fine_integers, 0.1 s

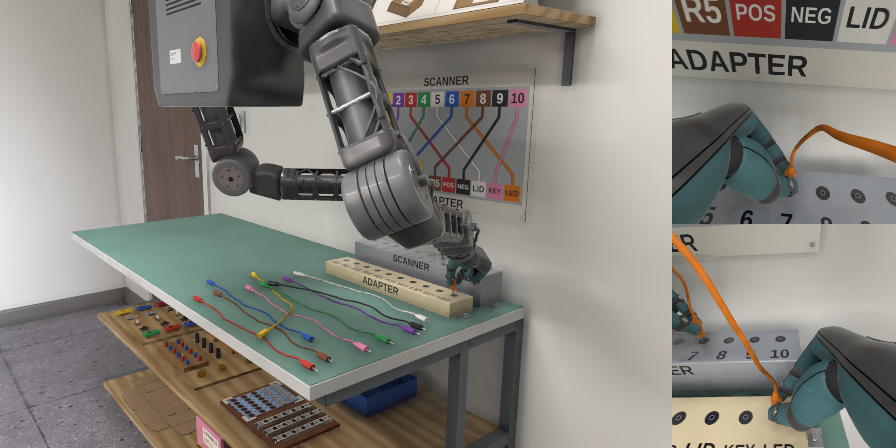R 437 -191 72, 16 55 -82, 97 -26 1, 1, tips 16 33 125, 16 54 126, 6 45 63, -10 43 56. L 538 -54 110, 19 -53 -82, -94 -35 1, 0, tips 15 -37 125, 16 -59 126, 6 -45 65, -10 -42 58. Base. Camera -510 -971 444, 60 77 -20, 79 -61 0
43672,-19149,7172,-21339,-16426,-6834,109,1588,3309,12515,1621,5385,12611,621,4450,6311,-1011,4278,5624,53824,-5407,10976,22258,-15441,6864,0,1523,-3703,12467,1561,-5881,12599,624,-4471,6496,-997,-4225,5760,0,0,0

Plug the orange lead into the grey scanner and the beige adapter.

43570,-19129,6976,-21355,-16418,-6800,0,1784,5593,11718,1921,4085,12011,618,4451,6299,-1009,4281,5616,53791,-5398,10915,22262,-15442,6859,0,1523,-4603,12167,1661,-4981,12299,622,-4472,6375,-997,-4225,5660,-9,8,5
